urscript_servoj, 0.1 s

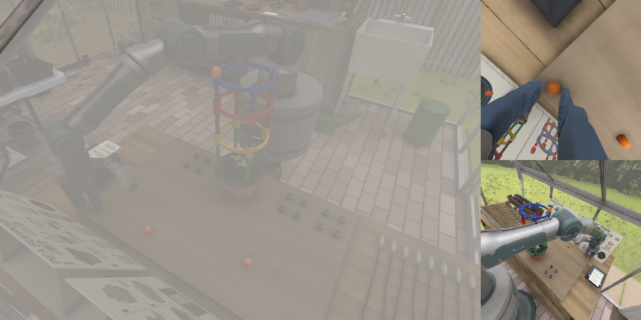R joints 8 74 47 0 59 -51, 769 -97 862, 0 0 -100, -68 73 1, 33. Torso joints 276. Base. Camera 885 570 1533, -57 -49 -66, -68 73 4
servoj([0.1324, 1.2954, 0.8227, 0.0053, 1.0223, -0.8875])
rq_move(160)
set_torso([0.276])
set_base([0.000, 0.000, 0.0000])

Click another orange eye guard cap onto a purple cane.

servoj([0.1331, 1.3178, 0.8089, 0.0054, 1.0115, -0.8884])
set_base([0.000, 0.000, 0.0001])
